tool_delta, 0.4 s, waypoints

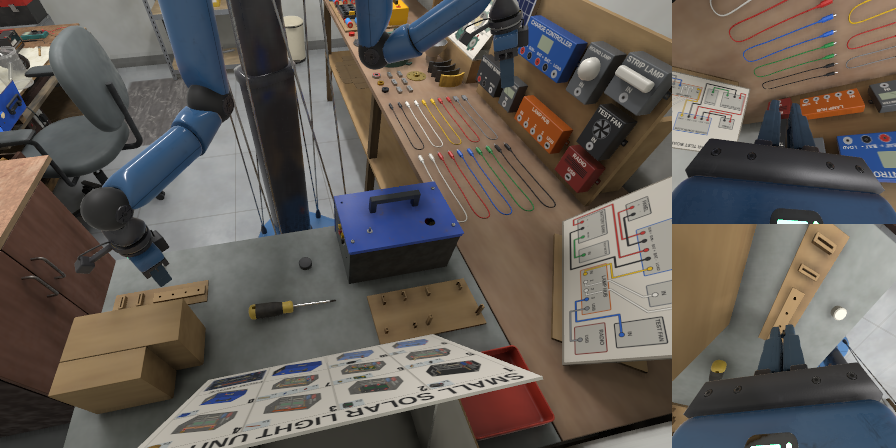R -396 632 382, -1 100 0, -75 0 66, 7. L 435 410 825, 35 93 -13, 33 0 94, 16. Base. Camera 726, -1 76 64, 100 1 0

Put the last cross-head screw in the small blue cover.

R390425461500499444493 L500500500 B500500500
